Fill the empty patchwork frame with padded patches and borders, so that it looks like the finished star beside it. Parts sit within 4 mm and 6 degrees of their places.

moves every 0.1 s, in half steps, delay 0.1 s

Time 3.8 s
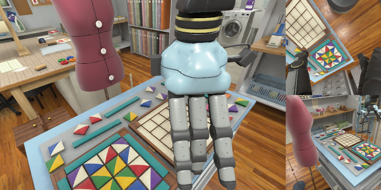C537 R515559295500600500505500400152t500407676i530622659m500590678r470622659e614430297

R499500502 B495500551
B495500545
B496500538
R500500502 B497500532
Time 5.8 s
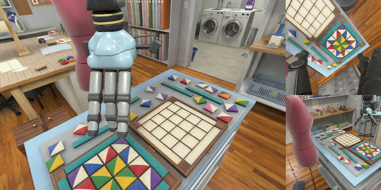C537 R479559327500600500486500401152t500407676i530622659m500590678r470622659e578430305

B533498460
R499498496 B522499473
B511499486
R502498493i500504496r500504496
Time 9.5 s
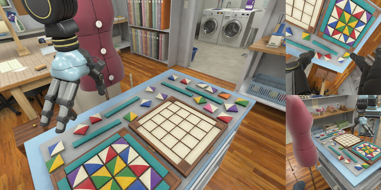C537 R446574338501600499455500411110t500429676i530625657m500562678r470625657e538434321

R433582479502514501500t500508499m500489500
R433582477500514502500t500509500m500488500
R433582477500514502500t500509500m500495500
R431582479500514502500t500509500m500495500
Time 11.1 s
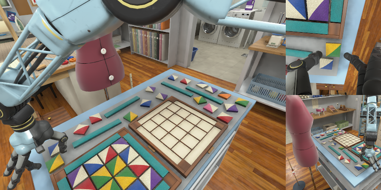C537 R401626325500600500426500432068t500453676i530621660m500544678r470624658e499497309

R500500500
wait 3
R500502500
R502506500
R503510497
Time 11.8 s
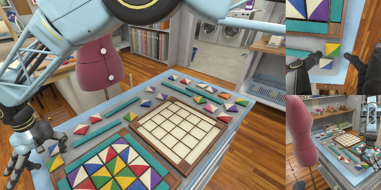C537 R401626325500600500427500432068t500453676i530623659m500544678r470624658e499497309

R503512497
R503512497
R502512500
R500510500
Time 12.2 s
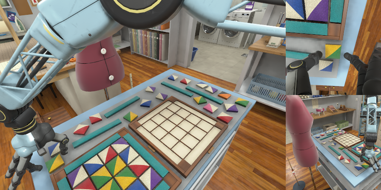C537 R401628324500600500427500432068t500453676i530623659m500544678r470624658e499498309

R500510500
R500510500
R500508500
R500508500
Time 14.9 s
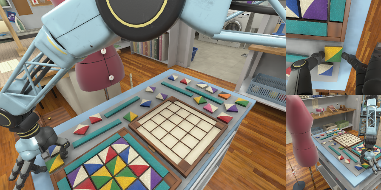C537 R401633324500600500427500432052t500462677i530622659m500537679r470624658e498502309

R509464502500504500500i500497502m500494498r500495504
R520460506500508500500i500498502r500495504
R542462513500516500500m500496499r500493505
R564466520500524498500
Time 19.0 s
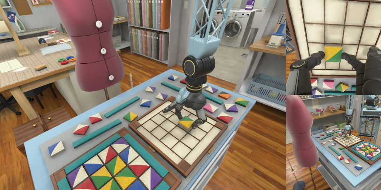C537 R543626365499600501434498576052t500460676i530613667m500536678r470611668e554443351

R500514500
R500510500
R500506500
hold
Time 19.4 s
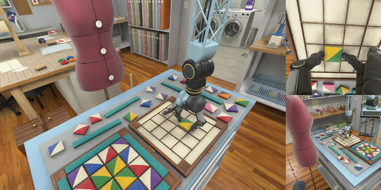C537 R543629365499600501435498576052t500460676i530613667m500536678r470611668e553445353

hold
hold
R500500500t500502500i500502499m500498500
Rt500501500i500501500m500499500
Rt500499500m500501500
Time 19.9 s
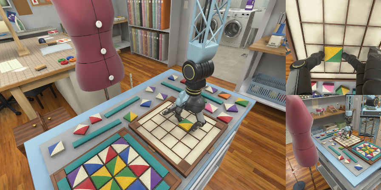C537 R543630365498600501435498576053t500460676i530614666m500536678r470611668e553446353

R500500500t500499500
Rt500498500m500501500
R500496500t500498500m500501500
R500484500t500495500m500505500r500501499
R500474502t500492500i500507495m500509500r500507495
R502464508t500490500m500511500r500510492
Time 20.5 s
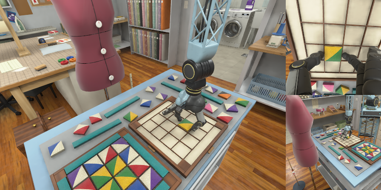C537 R543628365498600501435498576058t500458676i530612667m500539678r470611668e553445352

R504462518t500489500i500506495m500512500r500510492
R510468541i500507494m500508500r500507494
R515480564500498500500i500506495r500505496
R520490586i500505496
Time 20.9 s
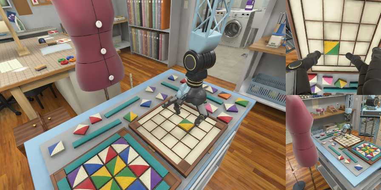C537 R544621369498600502434498575082t500447676i530620661m500552678r470621659e558439349

R523498597
R525500603500500498500
R525500603500498498500i500501499
R525500603500498500500
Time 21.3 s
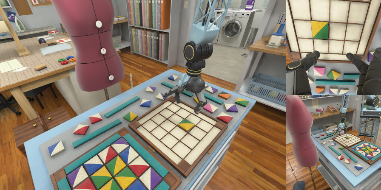C537 R549620389499600501434499575085t500445676i530624658m500553678r470625657e565441357

R527500603
R525500605500498500500e527526537
R525500603i500502498e522528534
R524500601502498500500
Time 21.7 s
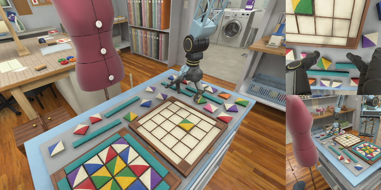C537 R555620411499600500432499574085t500445676i530623658m500553678r470625657e572446365

R524500601
R525500603
R525502603500498500500
R525508603
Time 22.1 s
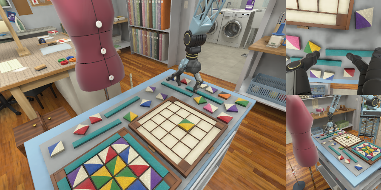C537 R560620432500600500432500573085t500445676i530623659m500553678r470625657e577453373

R524514601
R522516600502498500500
R521516596
R520518584
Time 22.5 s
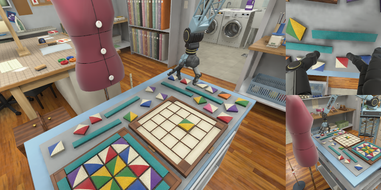C537 R565623454500600499430501572085t500445676i530623659m500553678r470625657e582465382

R516520568
R511518545502498501500
R506512525
R503508512
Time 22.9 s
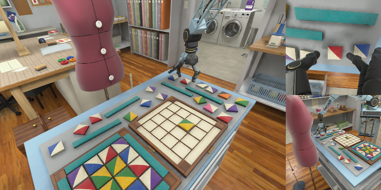C537 R569627469500600499430500571085t500445676i530623659m500553678r470625657e586476388

hold
hold
hold
R500500500
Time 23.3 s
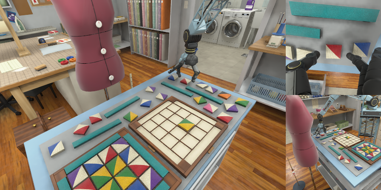C537 R569628471500600500430500571085t500445676i530623659m500553678r470625657e586478389

hold
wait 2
R498506500500500498500t500503500i500502498m500497500
R496514501t500507500m500493500
R496522501t500510500m500490500
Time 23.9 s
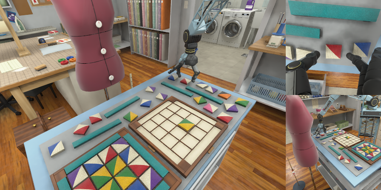C537 R569629471500600500430500571083t500446676i530622659m500552678r470625657e586478389

R500524500t500511500m500489500
R500518500t500512500m500488500
R500510500t500512500m500488500
Rt500512500m500488500
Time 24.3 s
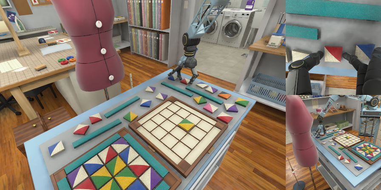C537 R569633471500600500430500571057t500458676i530622660m500538678r470625657e585482390

Rt500504500m500498500
Rt500502499i500501499m500495499r500497502
R498500500i500499501m500495498r500493506
R498488500i500497502r500493506
R500476498t500503499i500497502r500494505
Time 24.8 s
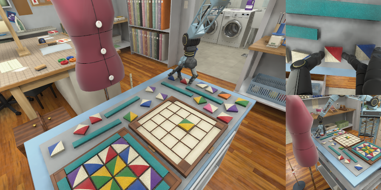C537 R569633471500600500430500571052t500461676i530621660m500536678r470622659e585482390

R496462493500504500500i500497502r500493505
R492458483500508500500i500494504r500494504
R481462463500516500500i500493505r500495503
R472468443500526500500
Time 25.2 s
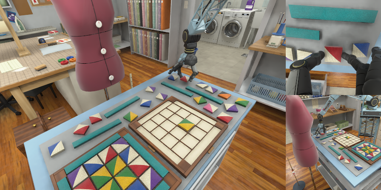C537 R568626469500600500432500573052t500460676i530616664m500536678r470613666e584476388

R463474422500532500500
R454480412500534500500
R453488406500536500500
R453494406498536500500
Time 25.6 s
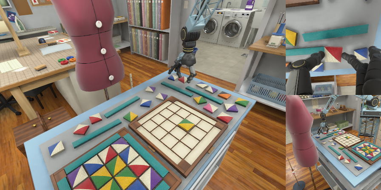C537 R560621455500600501449499586052t500460676i530611668m500536678r470610667e577464380

R453498406498536500500
R453498408498536499500
R451498407500536498500
R451500407500536500500
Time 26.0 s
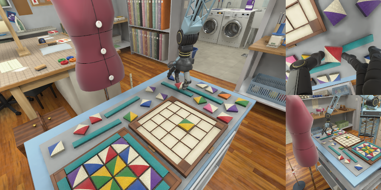C537 R550620435500600501474499597052t500460676i530611668m500536678r470610667e565456370

R453500406500534500500
R455500408498534500500
R453500408498536500500
R453500406500536498500
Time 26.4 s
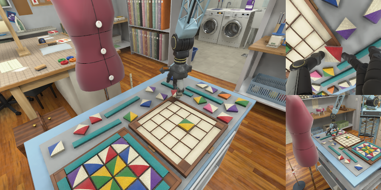C537 R540620415500600501500499600052t500460676i530611668m500536678r470610667e554451358

R451500407500534498500
R451500407500534500500
R453500406500536500500
R455500406500536500500
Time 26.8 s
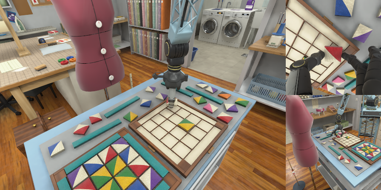C537 R530620396500600501527499596052t500460676i530611668m500536678r470610667e543447345

R453500406500534500500
R453500408498534500500
R454502410498536500500
R455506414500536498500
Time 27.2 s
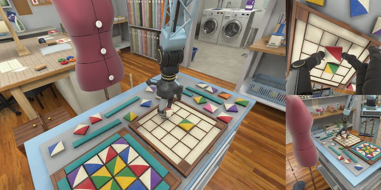C537 R520620376500600501551499586052t500460676i530611668m500536678r470610667e534445330

R460512425500532498500
R469518438500528500500
R482516459500522500500
R488512476500514500500
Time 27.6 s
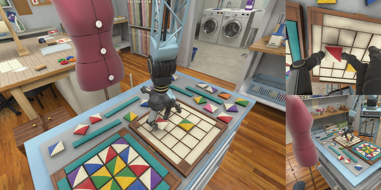C537 R511622360501600501571498571052t500460676i530611668m500536678r470610667e525447317

R493508489500506500500
R497504497
hold
R500500498500500500500
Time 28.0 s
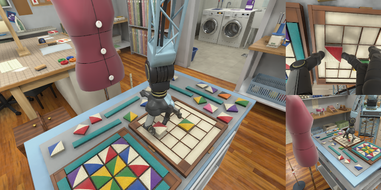C537 R510624357502600501575498566052t500460676i530611668m500536678r470610667e523448314

hold
hold
hold
R502508501500502502500
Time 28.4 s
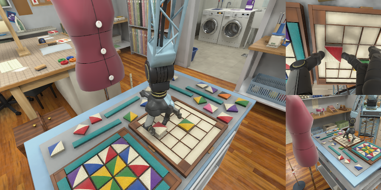C537 R509624356502600501575498566052t500460676i530611668m500536678r470610667e523448314

R502516501499502502500
R502520501
R500518500
R501516498
